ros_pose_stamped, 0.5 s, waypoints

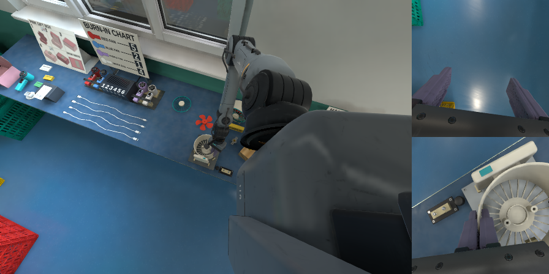R 132 -307 98, 12 36 -92, 82 -57 -12, 7. L 327 359 198, 13 -2 -99, -44 -90 -4, 94. Base. Head -86 69. Camera 164 -56 1015, 3 -36 -93, -100 -7 0
right_pose: {position: {x: 0.1323, y: -0.3071, z: 0.0976}, orientation: {x: -0.874, y: -0.445, z: -0.139, w: 0.138}}
right_gripper: {position: 0.0073}
left_pose: {position: {x: 0.3267, y: 0.3585, z: 0.1978}, orientation: {x: -0.972, y: 0.227, z: -0.065, w: 0.003}}
left_gripper: {position: 0.0940}
base: {forward: 0.0000, left: 0.0000, turn_left: 0.000}
head: {pan: -1.499, tilt: 1.200}

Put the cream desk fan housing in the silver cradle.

right_pose: {position: {x: 0.1335, y: -0.3035, z: 0.0866}, orientation: {x: -0.872, y: -0.446, z: -0.146, w: 0.135}}
right_gripper: {position: 0.0001}
left_pose: {position: {x: 0.3267, y: 0.3586, z: 0.1978}, orientation: {x: -0.972, y: 0.227, z: -0.065, w: 0.003}}
